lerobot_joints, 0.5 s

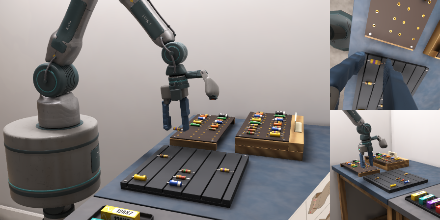R joints 18 21 120 -2 31 96, 491 -158 69, 12 -6 -99, 91 -39 13, 49. Torso joints 161. Camera 392 -1283 394, 3 97 -23, 100 -3 -1
{"j1.pos": 18.4, "j2.pos": 21.2, "j3.pos": 119.6, "j4.pos": -2.0, "j5.pos": 31.5, "j6.pos": 96.3, "grip.pos": 55, "t1.pos": 161.0}

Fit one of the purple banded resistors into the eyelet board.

{"j1.pos": 4.6, "j2.pos": 23.8, "j3.pos": 115.2, "j4.pos": -4.1, "j5.pos": 34.1, "j6.pos": 111.8, "grip.pos": 46, "t1.pos": 161.0}
